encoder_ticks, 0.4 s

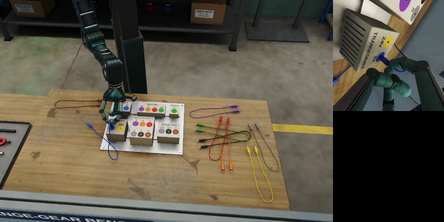R joints -96 11 93 -8 -91 36, 120 496 943, 42 72 -55, 31 46 83, 18, tips 0 29 106, 10 6 148, -10 6 147. Torso joints 788. Base. Camera 172 1229 1866, -25 -58 -77, -92 39 0
960,2179,3112,1951,1015,2460,18,0,29,106,10,6,148,-10,6,147,788,0,0,2048

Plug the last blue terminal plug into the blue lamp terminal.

960,2179,3112,1951,1015,2460,32,0,29,107,18,11,151,-18,10,151,788,0,0,2048
